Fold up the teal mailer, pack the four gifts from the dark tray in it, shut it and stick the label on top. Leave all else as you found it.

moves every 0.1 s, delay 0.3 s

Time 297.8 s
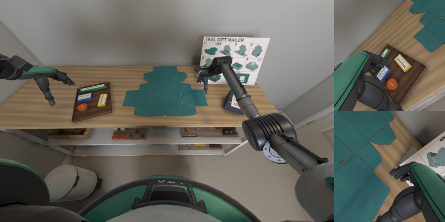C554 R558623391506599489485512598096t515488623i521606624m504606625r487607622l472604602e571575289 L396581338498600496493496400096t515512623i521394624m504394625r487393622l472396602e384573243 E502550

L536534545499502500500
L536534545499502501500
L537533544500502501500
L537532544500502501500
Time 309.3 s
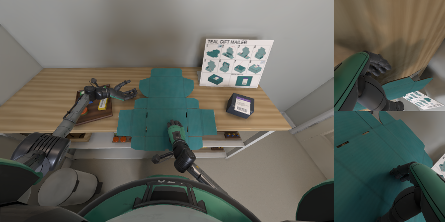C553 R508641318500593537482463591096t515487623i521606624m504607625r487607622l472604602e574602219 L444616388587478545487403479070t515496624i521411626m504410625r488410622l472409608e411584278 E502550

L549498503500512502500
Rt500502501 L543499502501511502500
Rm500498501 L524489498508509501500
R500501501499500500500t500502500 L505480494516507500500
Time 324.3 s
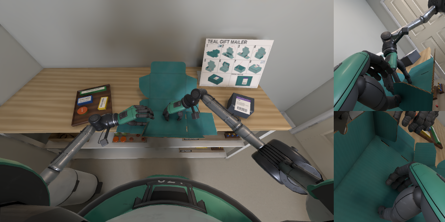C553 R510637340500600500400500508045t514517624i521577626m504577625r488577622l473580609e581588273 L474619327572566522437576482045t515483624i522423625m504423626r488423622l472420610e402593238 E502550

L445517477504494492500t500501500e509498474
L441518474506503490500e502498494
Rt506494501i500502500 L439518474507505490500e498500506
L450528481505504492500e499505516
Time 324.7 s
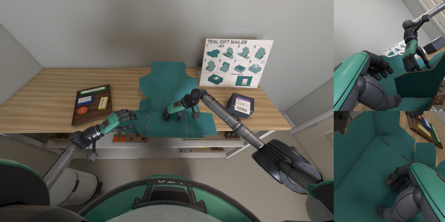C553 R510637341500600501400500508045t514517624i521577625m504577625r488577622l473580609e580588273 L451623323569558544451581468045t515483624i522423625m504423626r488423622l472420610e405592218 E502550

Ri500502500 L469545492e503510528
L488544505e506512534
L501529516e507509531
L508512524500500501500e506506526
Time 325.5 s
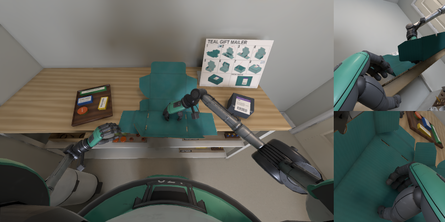C553 R510637341500600501400500508045t515517624i521577625m504577625r488577622l473580609e581588273 L432642322577546544460589477045t515484624i522423625m504423626r488423622l472420610e408596233 E502550

Ri500501501m500500501 L512446505498505504500t499495500e480485482
L522449512497508505500t499496500e480486497
Rm499500500 L528455517497509507500e481487510
Rm499501500 L534462519496510509500
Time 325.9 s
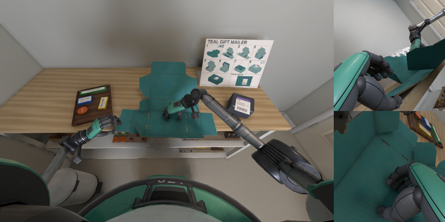C553 R510637341500600501400500508045t515517624i521577625m505577625r488577622l473580609e581588273 L435628325576551541455586476047t515485624i522423625m504423626r488423622l472420610e405594230 E502550

L539466518496511510500t499497500
L545471513496512511500
L549476506497513513500t500497500
L552484501497512513500t500497500e492488533
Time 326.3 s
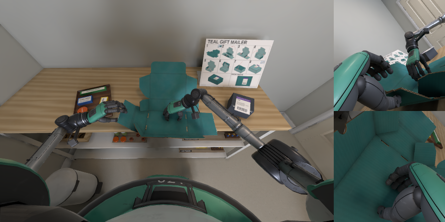C553 R510637341500600501400500508045t515516624i521577626m504577625r488577622l473580609e581588273 L447611331574562527442579478046t515484624i522423625m504423626r488423622l472420610e397588233 E502550

Rt504495501i500501500 L553491499497511513500
L552500499498508511500
L550509500499503510500
L540511500499500507500
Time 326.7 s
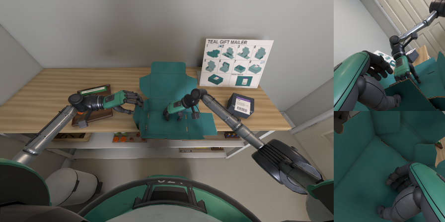C553 R510637341500600501400500508045t515516624i521577626m504577625r488577622l473580609e581588273 L470603332562578510423563488044t514482624i522423625m504423626r488423622l472420610e392582250 E502550

L526507500499500504500t501500500
Rt504495501i500501500m501500500 L511503500
L501500500
hold
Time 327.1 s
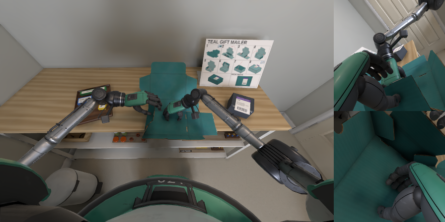C553 R510637341500600501400500508045t515517625i521577626m504577625r488577622l473580609e581588273 L485606332554584507417554489044t514482624i522423625m504423626r488423622l472420610e396584257 E502550

L501501501
hold
Rt504495500 Lt502499500
L485496502501500497500
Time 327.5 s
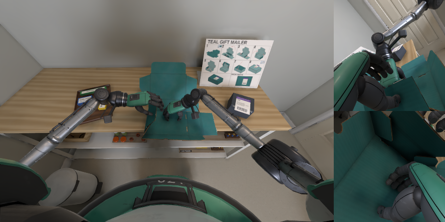C553 R510637341501600501400500508045t515517625i521577625m504577625r488577622l473580609e581588273 L486606332553584507416554489045t514483624i522423625m504423626r488423622l472420610e397584258 E502550

Rt503495500m499500500 L459488503501500492500
Ri500501500 L439491503502495487500
L429502503503489483500
L430517500504485482500e500507455
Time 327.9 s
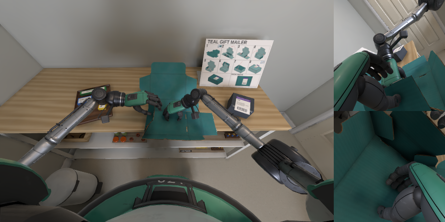C553 R510637340500600501400500508045t515517624i521577625m504577625r488577622l473580609e580588273 L479604332557582508419558490044t515482624i522423625m504423626r488423622l472420610e394583255 E502550

L434530495504484483500e510512458
Ri500501500 L453529493503488488500t499501500e512512471
Rt503496501 L478516496502494495500
hold
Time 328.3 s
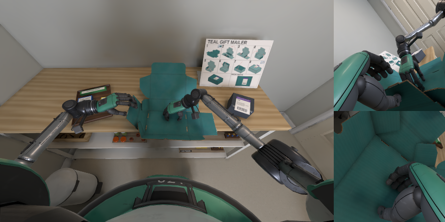C553 R510637341500600501400500508045t515516624i521577625m504577625r488577622l473580609e581588273 L455606332571567521436574481044t516482624i522423625m504423626r488423622l472420610e392584242 E502550

hold
hold
Rt504496501m501500500
R504508498 L497495502499501502500
R506493498499502500500t504497501 L485477504495504513500
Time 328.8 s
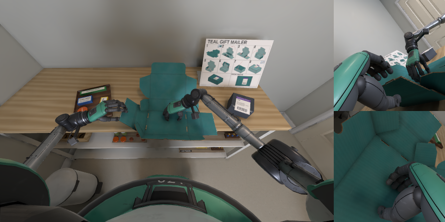C553 R510637340500600501400500508045t515517624i521577625m504577625r488577622l473580609e581588273 L446612331574561529443580479045t515483624i522423625m504423626r488423622l472420610e395587234 E502550

R514477497500505502500i500499500 L481461507492508524500
R538471497502513505500t499500500 L504463509492511530500
R563479495501520506500t497502499 L533478509493512530500
R572487501498526507500t497503499m499500500 L556493509494512528500e506494552
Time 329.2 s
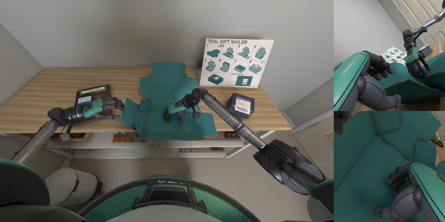C554 R512635339501600500400501510048t518514625i521578625m505577625r488577622l473580609e582588272 L441606331567571523433571478045t515483624i522423625m504423626r488423622l472420610e391583235 E502550

R567493511494529508500 L569503510496512527500e529520558
R556501522489531508500t499501500 L573512512497511525500e541524563
R548509529485532508500 L567521512497509522500
R544511533483533509500 L555537510498506516500
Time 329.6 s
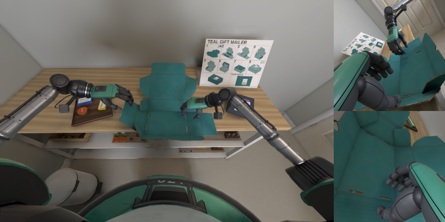C553 R539626341490600500411491545046t516516624i521577625m504577625r488577622l473580609e600585257 L458600335529596505405530488045t515483624i522423625m504423626r488423622l472420610e386573259 E502550

R540512537485530508500 L544550508499503511500
R525515547492517504500 L534556506500501507500
R508518554 L527555505501500504500
R498512539 L515548503
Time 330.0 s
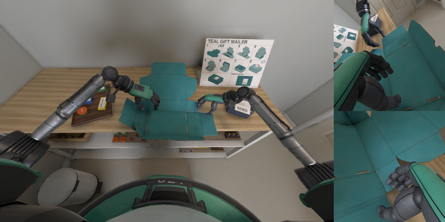C554 R556629351476596487437494578045t515517624i521577625m504577625r488577622l473580609e601584257 L478612339505600500400505495045t515483624i522423625m504423626r488423622l472420610e400577275 E502550

L505539500
R498500501 L501527497
L501516497
L501508499
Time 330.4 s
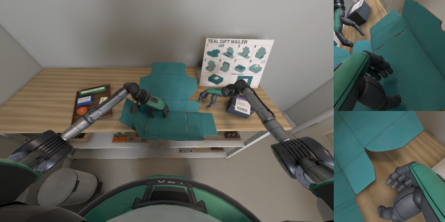C554 R560635367472595485445497584045t515517624i521577625m504577625r488577622l473580609e591582272 L487632341500600500400500495045t515483624i522423625m504423626r488423622l472420610e412584278 E502550

R500501501
hold
L499507499t500498500
hold
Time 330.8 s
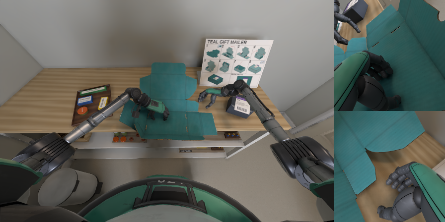C553 R559635368472595486445496583045t515517624i521577625m504577625r488577622l473580609e590582274 L487637342500600501400500495046t515484624i522423625m504424625r488423622l472420610e413586278 E502550

Lm500499499
hold
R499501502 Lm500499500
hold
Lt500495500i499502500m500501500
Lt500491499i499505500m500502500
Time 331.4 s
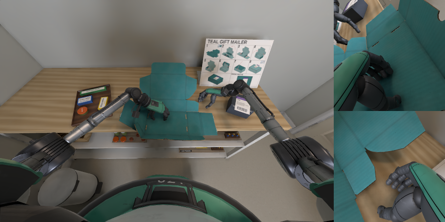C553 R559635368472595486445496583045t515517624i521577625m504577625r488577622l473580609e590582274 L487637342499600501400499495046t515484624i522423625m504423625r488423622l472420610e413585278 E502550

Lt500490499
R492502501 Lm500502500
R476507502 L500508499t500493500i500503500
R470507496 L500509499t500497500i500502500
R483497483501499501500 L499509499t500499500i500501500m500499500
R498488471502498502500 Lt500501500
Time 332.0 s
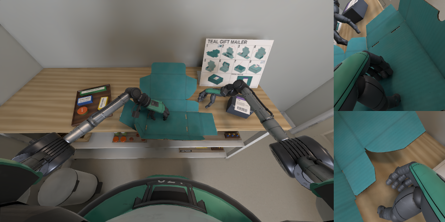C553 R558635368472595486445496583045t515517624i521577625m504577625r488577622l473580609e590582274 L487637342500600501400500495041t515481624i521424625m504424625r488423622l472420610e413585278 E502550

R501478466504497505500 Li500500499
R493476467505496506500 Lt500502501i500499500
R481479473505496507500 Li500499500
R468484483506496504500
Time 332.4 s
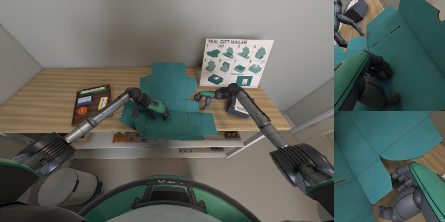C553 R551633360471595488444493582045t515517624i521578625m504577625r488577622l473580609e595586264 L487637342500600501400500495040t515480623i521425625m504424625r488423622l472420610e413586278 E502550

R458490494509496498500
R458496501512498493500
R468501504512499491500i501501501 Lt500502500
R490502502505500496500
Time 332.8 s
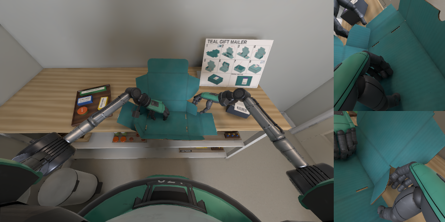C553 R543626351466594494441483579045t515517624i520576625m504577625r488577622l473580609e597588256 L487637342499600501400499495040t515480624i521425625m504424625r488423622l472420610e413586278 E502550

R520501498492500505500m501500500
R542501499485501509500 Lt500503501
R550505506486503505500i500500499
R540508501495503502500
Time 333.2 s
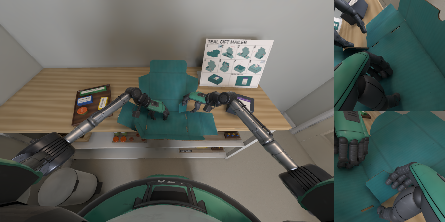C553 R533625352473596505438479575045t515517624i521577626m503577625r488577622l473580609e596589256 L487637342500600501400500495040t515480623i521424625m504424625r488423622l472420610e414586278 E502550

R523505484508502503500
R510503464519501506500e519501441
R508502454525501507500e516499426
R509503450528501508500e499503420
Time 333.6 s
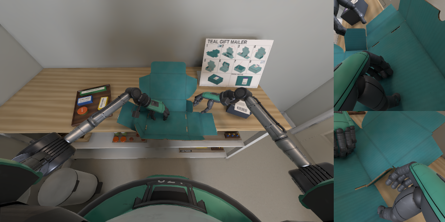C553 R549626351466594493441485580045t515517624i521576625m504577625r488577622l473580609e599586256 L487637342500600501400500495041t516480624i521425625m504424625r488423622l472420610e413586278 E502550

R510505448529501509500e470515416
R511506446530502509500e444520419
R504510443525502506500
R488515441514502503500
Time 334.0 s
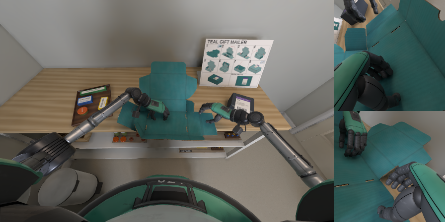C553 R552627335458588523445455570045t515517624i521576625m504577625r488577622l473580609e604587228 L487637342499600501400500495041t516480624i521424625m504424625r488423622l472420610e413586278 E502550

R481515454
R488509478
hold
hold
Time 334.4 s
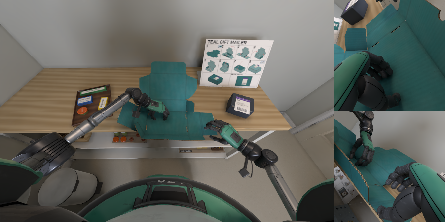C553 R553631312452571551451430552045t515517624i521576625m504577625r488577622l473580609e581592198 L487637342500600501400500495040t516480624i521424625m504424625r488423622l472420610e413586278 E502550

R500500501
R488500502
R467501506e495503502
R464496511
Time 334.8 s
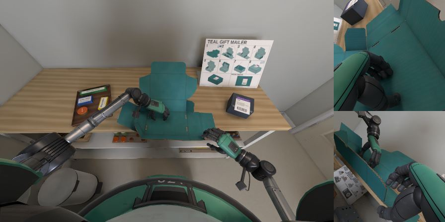C553 R550633306452571552452429551045t515517624i521576625m504577625r488577622l473580609e578590193 L487637342499600501400499495041t516480624i521425625m504424625r488423622l472420610e413586278 E502550

R483488516501499501500
R499480523503496502500
R501475530505492505500
R492474532505487506500
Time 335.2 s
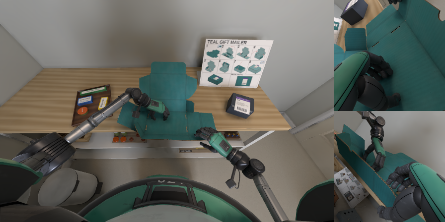C553 R540633308451571551451429551045t515517624i521576625m504577625r488577622l473580609e576592194 L487637342500600501400500495040t516480624i521424625m504424625r488423622l472420610e413586278 E502550

R479477527503481505500
R468483517501477502500
R460492507499475498500t499503499
R462498501499478496500
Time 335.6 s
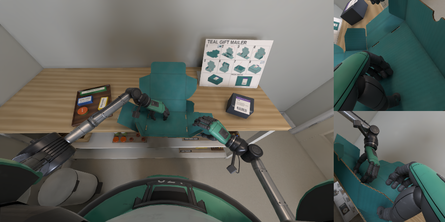C553 R537622321440564548450423539047t516515625i521576625m504577625r488577622l473580609e583597212 L487637342499600501400499495041t515480624i521425625m504424625r488423622l472420610e413586278 E502550

R472502499499486497500t500504499
R494502500499498499500t501503500
R520498501500511502500
R539500500501521504500e499495461
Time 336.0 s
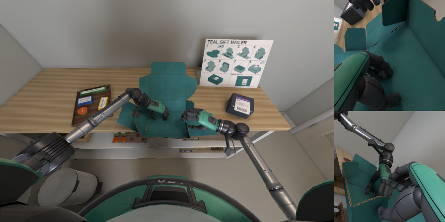C553 R521619322429566526438425522045t514516624i521576625m504577625r488577622l473580609e586599228 L487637342499600501400499495041t516480624i521425625m504424625r488423622l472420610e413586278 E502550

R545508495502528504500
R550516488503523504500t500499500
R556521482505508507500t500498500
R561522480507497510500
